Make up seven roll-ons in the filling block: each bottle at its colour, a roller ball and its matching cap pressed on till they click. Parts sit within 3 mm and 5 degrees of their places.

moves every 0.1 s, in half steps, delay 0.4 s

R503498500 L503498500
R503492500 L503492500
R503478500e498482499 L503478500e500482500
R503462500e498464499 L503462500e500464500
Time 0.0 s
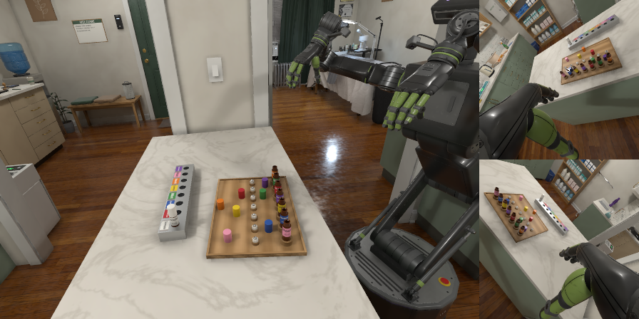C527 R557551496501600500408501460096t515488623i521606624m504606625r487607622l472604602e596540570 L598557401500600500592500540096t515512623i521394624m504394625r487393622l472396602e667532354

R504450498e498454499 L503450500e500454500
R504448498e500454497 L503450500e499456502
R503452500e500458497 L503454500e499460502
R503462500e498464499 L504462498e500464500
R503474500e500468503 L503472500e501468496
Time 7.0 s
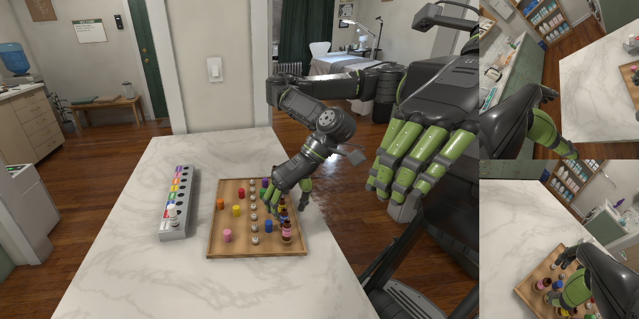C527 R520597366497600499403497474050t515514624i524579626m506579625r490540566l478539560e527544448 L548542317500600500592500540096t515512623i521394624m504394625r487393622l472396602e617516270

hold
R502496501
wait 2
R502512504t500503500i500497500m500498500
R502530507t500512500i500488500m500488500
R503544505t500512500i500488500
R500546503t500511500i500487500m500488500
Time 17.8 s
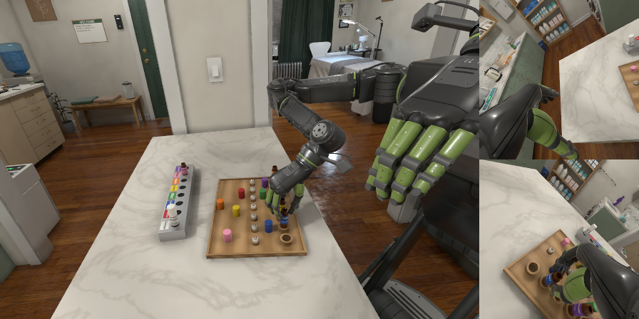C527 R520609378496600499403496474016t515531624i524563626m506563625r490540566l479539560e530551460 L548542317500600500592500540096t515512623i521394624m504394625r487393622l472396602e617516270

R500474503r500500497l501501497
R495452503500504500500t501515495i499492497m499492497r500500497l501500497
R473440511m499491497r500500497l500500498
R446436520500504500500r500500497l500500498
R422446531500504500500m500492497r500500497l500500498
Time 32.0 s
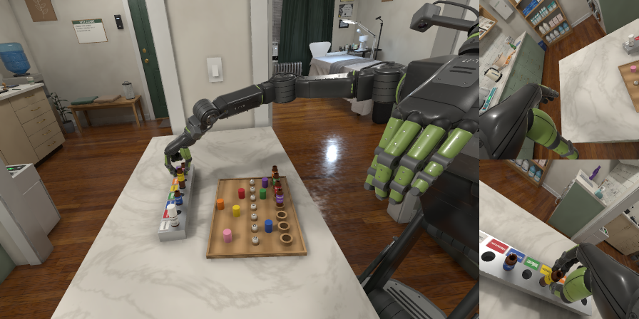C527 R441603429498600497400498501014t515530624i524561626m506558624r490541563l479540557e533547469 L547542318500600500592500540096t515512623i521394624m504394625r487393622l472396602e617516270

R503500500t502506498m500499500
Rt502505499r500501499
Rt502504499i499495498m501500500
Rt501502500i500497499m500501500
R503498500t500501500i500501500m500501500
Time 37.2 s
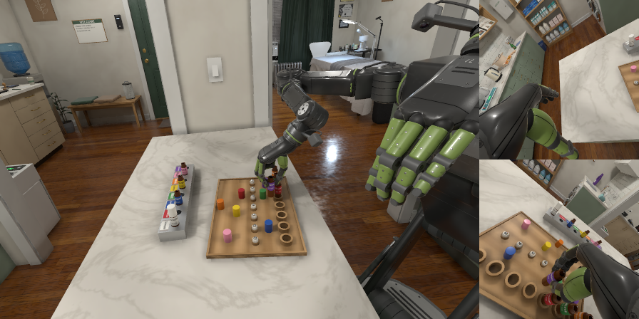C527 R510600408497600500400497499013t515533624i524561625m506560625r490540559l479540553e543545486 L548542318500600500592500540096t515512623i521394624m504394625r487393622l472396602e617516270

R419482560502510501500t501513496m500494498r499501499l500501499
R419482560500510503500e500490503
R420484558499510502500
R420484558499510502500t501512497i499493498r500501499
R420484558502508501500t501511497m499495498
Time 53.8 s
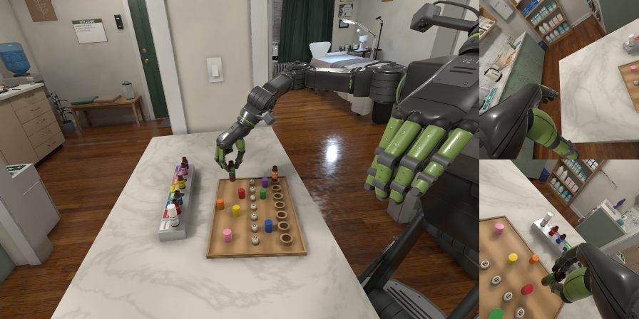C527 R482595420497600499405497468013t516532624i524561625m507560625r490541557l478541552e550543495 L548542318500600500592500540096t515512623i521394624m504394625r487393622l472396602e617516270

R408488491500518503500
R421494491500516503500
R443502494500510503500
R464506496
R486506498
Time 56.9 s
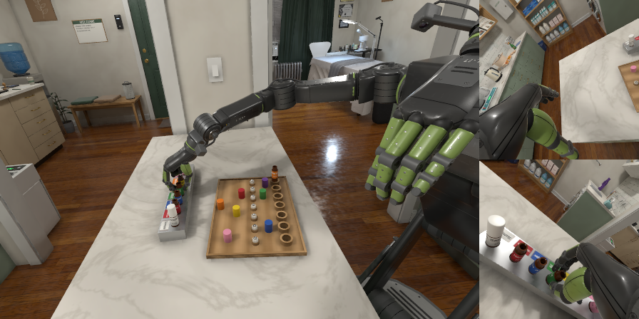C527 R442610417496600500401497490018t516530624i524563625m507563625r490542556l478542551e530550462 L548542318500600500592500540096t515512623i521394624m504394625r487393622l472396602e617516270

R584456518500486500500r500500504l500500503
R599478522500486500500r500500502l500500502
R603490523500486500500r500500502
R603498523501486498500
R603504521500486497500l500500501
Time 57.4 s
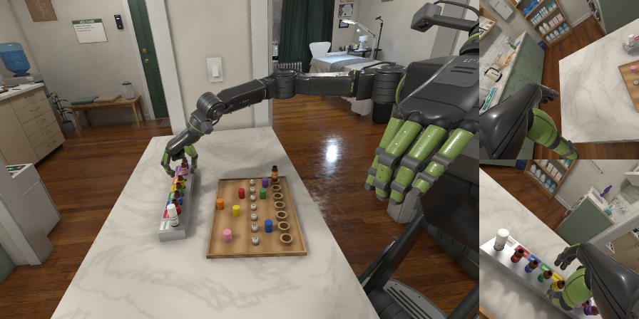C527 R448594418496600500402496483045t515517624i524577625m507577625r490540563l479540557e534543471 L548542318500600500592500540096t515512623i521394624m504394625r487393622l472396602e617516270

R603508521500486497500
R603510521500486497500l501499501
R603510523500486497500
R603510523498486499500
R603512521500486500500
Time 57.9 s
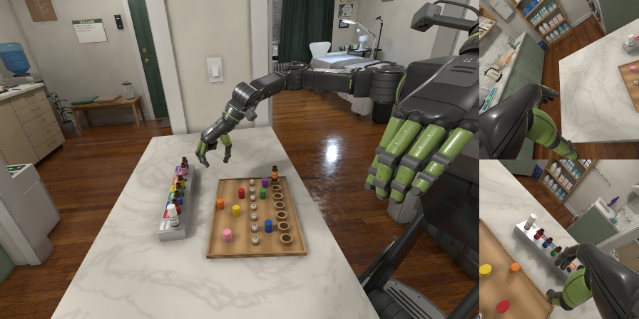C527 R475592424495600499405496470046t515516624i524577625m507578625r490540566l478540559e548543492 L548542318500600500592500540096t515512623i521394624m504394625r487393622l472396602e617516270

R601516519501486498500
R591516519500486497500
R580518517500486497500
R556518511
R535518505
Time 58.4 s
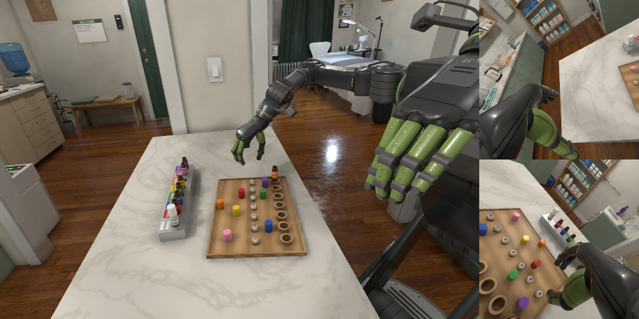C527 R505595431495600499410495457046t515516624i524577625m507578625r490540566l479539560e570542509 L548542318500600500592500540096t515512623i521394624m504394625r487393622l472396602e617516270

R516510503
R507502501500498500500
hold
hold
R503510500t500505500i500495500m500495500
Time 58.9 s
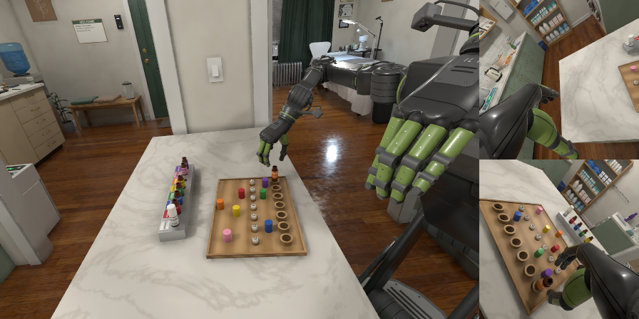C527 R521600435497600499413497450046t515516624i524577625m507578625r490540566l479539560e581541513 L548542318500600500592500540096t515512623i521394624m504394625r487393622l472396602e617516270

R503524500t500511500i500489500m500488500
R501532498t500511500i500489500
R503534497t500510500i500489500m500488500
R504528498t499508500i500496500m500495500
R503518500t499501500i500496500m500495500
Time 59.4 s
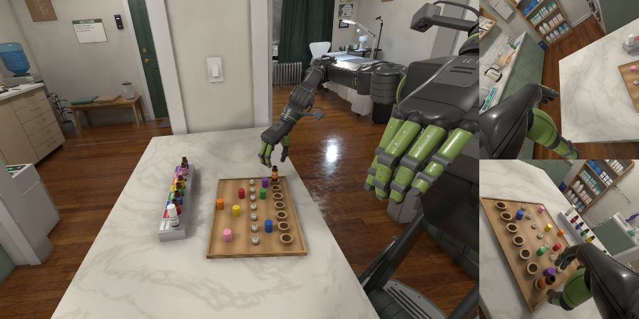C527 R521602435497600499414496450041t516518624i524574625m507575625r490540566l479539560e580541513 L548542318500600500592500540096t515512623i521394624m504394625r487393622l472396602e617516270

R503508500t500502500i500497500
Ri500499500m499498500
Rt501507498i499498499m499498498r500500498l500501498
R501494498500502500500t501511497i499497499m499496498r500500497l500500497
R501476498500508500500i499496499m500496498l501500497
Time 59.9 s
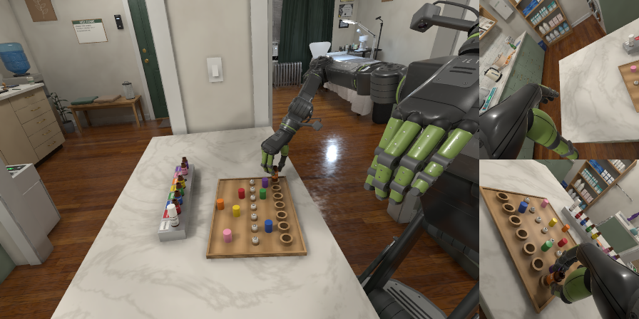C527 R521609435497600499414496450017t515530624i524563625m507562625r490540566l479539560e579541513 L547542318500600500592500540096t515512623i521394624m504394625r487393622l472396602e617516270

R497452500500516500500t501510497i499495498m500494498r500500497l501500497
R476434501500518500500i499494498r500500497
R449428502500518500500l500500498
R421440501500518500500t500511497m500494498r500500497l500500498
R404458503500518500500l500500498
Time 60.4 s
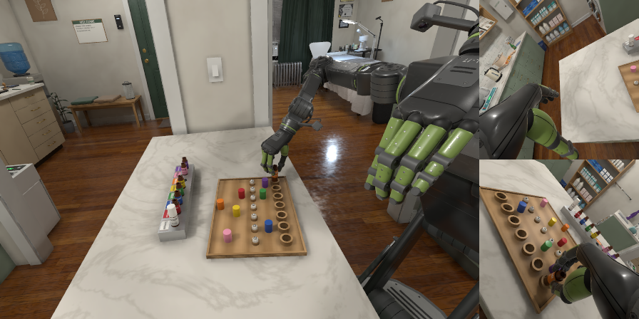C527 R521608435497600499412496452014t515532623i524562625m506561625r490540563l479539557e578541513 L548542318500600500592500540096t515512623i521394624m504394625r487393622l472396602e617516270

R395472504500518500500t500512497i499494499r500501497l500501498
R392480504500520500500t501513496i499493498m500493497l500501498e436498462 Le500498500
R394484502502520501500t501514496e437494457
R392486504500518503500r499501499l500501499e438496456
R394492505500518503500e439500452
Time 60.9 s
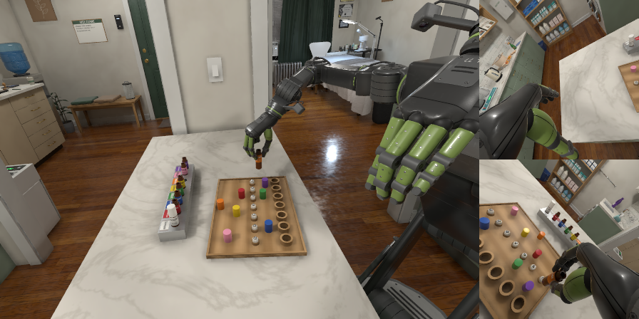C527 R504593436497600499405497468013t515532624i523561625m506561625r490540559l479539553e570542509 L548542318500600500592500540096t515512623i521394624m504394625r487393622l472396602e617516270

R392490504500518503500l500501499e440500444
R392492504500518503500r500501499e438500437
R392496504500520503500e440500432
R400498505502520501500e445500425
R414502503503518503500e449502426
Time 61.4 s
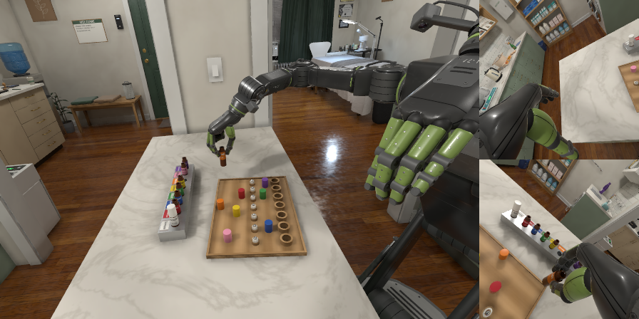C527 R471590437497600499401497487013t515532624i524561625m507561625r490542557l478541551e549542494 L548542318500600500592500540096t515512623i521394624m504394625r487393622l472396602e617516270

R438510503502510504500t500513496r500501500e467506443
R462512502
R485506503
R497500503
R502498501
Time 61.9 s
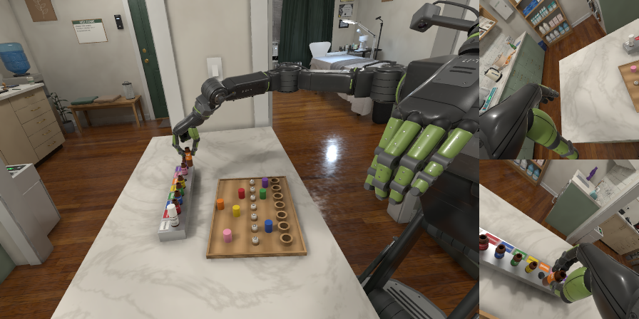C527 R446590438498600500400498502013t515532624i524561625m507561625r490542556l478542551e537542478 L547542318500600500592500540096t515512623i521394624m504394625r487393622l472396602e617516270

hold
R503502497
R503524497
R503546500499500502500
R503550500
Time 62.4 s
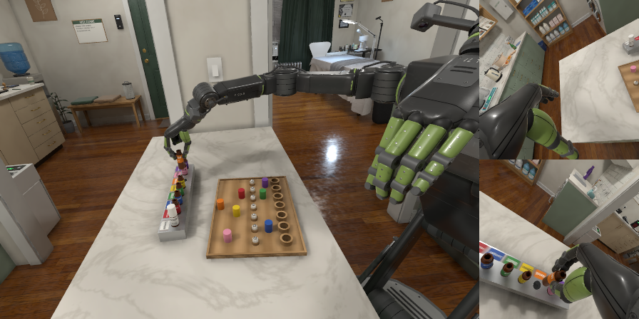C527 R440592439496600500400496504013t515532624i524561625m507561625r490543556l478542551e534543473 L548542318500600500592500540096t515512623i521394624m504394625r487393622l472396602e617516270

R503542500
R501530498
R503524500500500500500
R504526498
R503532500
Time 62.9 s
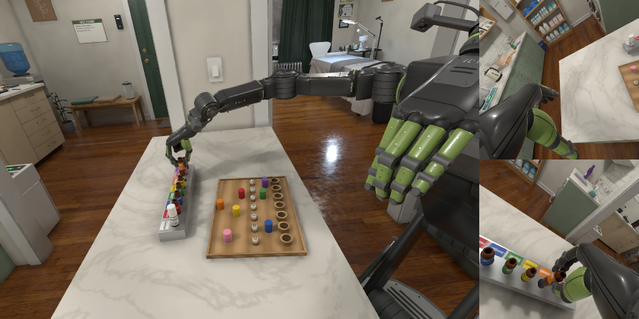C527 R440602439496600499400496504013t515532624i524561625m507561625r490543556l478542551e534547473 L548542318500600500592500540096t515512623i521394624m504394625r487393622l472396602e617516270

R503520500
hold
hold
hold
R503500500t500510497i499495499m500495498
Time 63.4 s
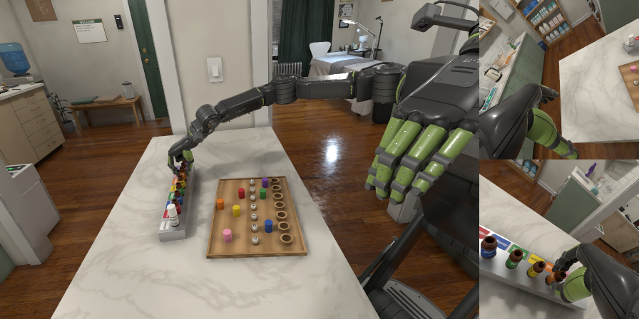C527 R440610439496600499400496504013t515532624i524561625m507561625r490543556l478542551e534550472 L548542318500600500592500540096t515512623i521394624m504394625r487393622l472396602e617516270

R503502500t500503499i500498499m500498499
Rt500499500i500501500m500501500
R503496500t500497500i500503500m500503500
R503474500t500495500i500505500m500505500
R504450498t500492500i500508500m500509500r500498503l500499504
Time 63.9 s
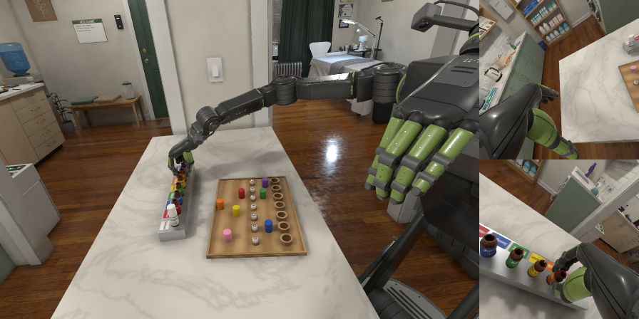C527 R440610439496600499400496504013t515532624i524561625m507561625r490543556l478542551e534550472 L548542318500600500592500540096t515512623i521394624m504394625r487393622l472396602e617516270

R504438498t500494500m500507500r500497504l500499503
R503440500m500504500r500498506l501498506
R504462498l500500503
R504486498l500500503
Rr500500502l500500502
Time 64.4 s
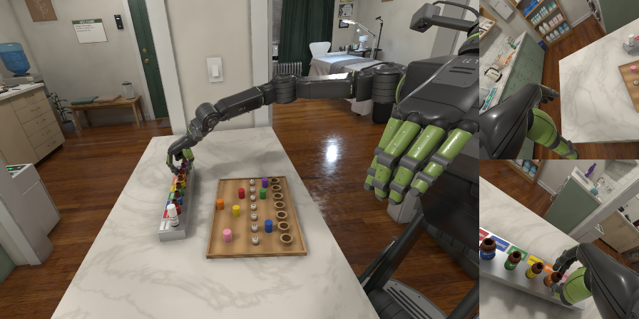C527 R440604439496600499400496504028t515525624i524568625m507569625r490542558l478541553e534547473 L547542318500600500592500540096t515512623i521394624m504394625r487393622l472396602e617516270

Rr500500502
Rr500500502
Rr500500502l501500501
R504496498
R504496498
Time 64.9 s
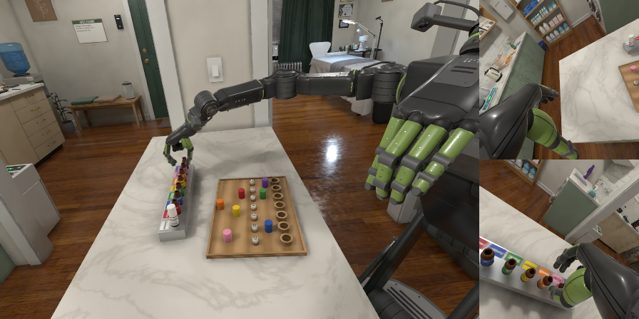C527 R440598439496600499400496504032t515523624i524570625m507571625r490540563l478540557e535545473 L548542318500600500592500540096t515512623i521394624m504394625r487393622l472396602e617516270

R504496498l500499501
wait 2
Rt501499501i500502501m500499500
Rt500492502i498510502m499492496
Rt500479502i496522502m498476477
Rt500471499i495529499m499476462
Rt500475498i495522497m499485462
Rt500484497i496514496m501495474
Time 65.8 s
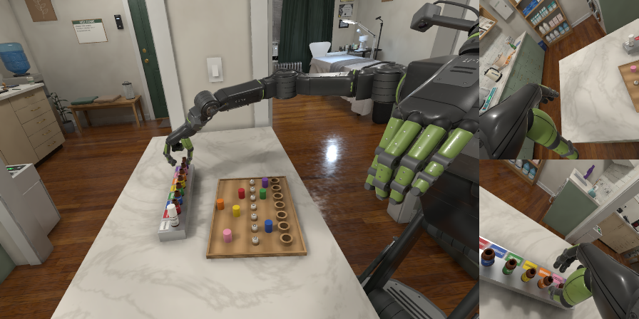C527 R440598438496600499400496504033t515522624i524572626m507570625r490540566l479539560e535545473 L548542318500600500592500540096t515512623i521394624m504394625r487393622l472396602e617516270

Ri496505498m501498490
Rm501499494
Rm500500497
R505494497t500511501i499493501
R516486484500498500500t501516501i500489501
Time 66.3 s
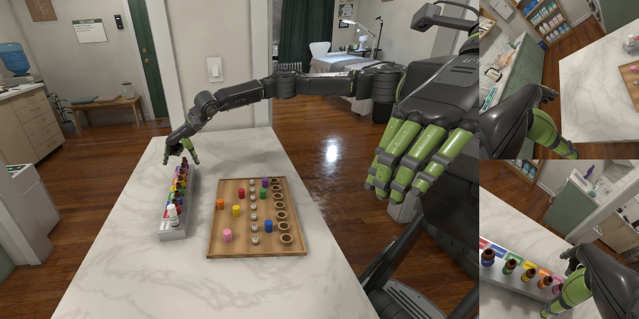C527 R440598438496600499400496504068t515490624i517602625m506544578r490540566l479539560e535545473 L548542318500600500592500540096t515512623i521394624m504394625r487393622l472396602e617516270

R528482469500496500500t500515501i500487501
R545488449500494500500t500512500i500487500
R558496437500494500500t500514500i500487500
R564502426501494498500t500513500i500488500
R568506421501494498500t500512500i500488500
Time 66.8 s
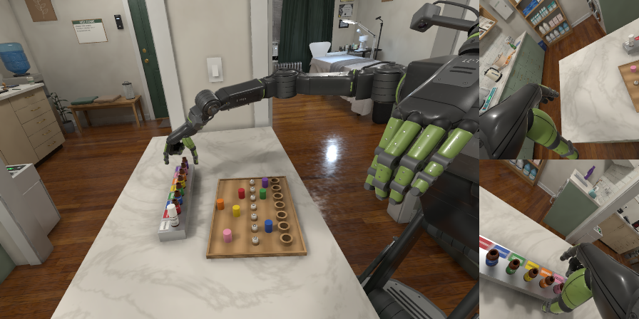C527 R442596436496600499400496503054t515501624i515596625m506543575r490540566l479539560e535545474 L547542318500600500592500540096t515512623i521394624m504394625r487393622l472396602e617516270

R569512420500494500500t500509500i500488500
R568514421500494500500t500508500i500488500
R567514420500494500500t500507500i500495500e488500477
R567512420500494500500t500503500i500496500
R568512421501496498500t500500499
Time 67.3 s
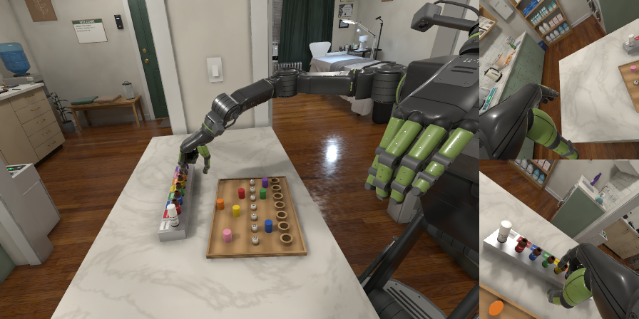C527 R458597417496600499400496497025t515519624i515576625m506543575r490540566l479539560e536544476 L548542318500600500592500540096t515512623i521394624m504394625r487393622l472396602e617516270

R567514423501496498500t501506498i501491498m500500498r500500499l500501499
R567516423500494500500t500501500i500499500m500501500r500500501l500501500
R567516423500494500500t500506499i500495499m500500499r500500499l500500499
R567516423500494500500t501510498i501491498m500500497r500500497l501500497
R566518425500494500500t500498501i499502501m500500501r499500500l501500500
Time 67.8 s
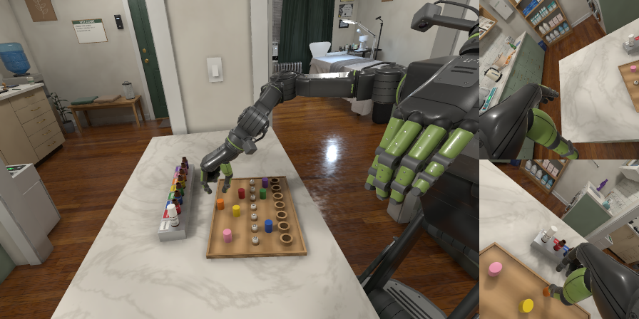C527 R476601396496600499400496493014t515526624i515567625m506543574r490540566l479539560e533545470 L548542318500600500592500540096t515512623i521394624m504394625r487393622l472396602e617516270

R559520432501494498500r500500501
R549522442500494500500r500500502l500500502
R535520459i500502500
R522518477
R511510493
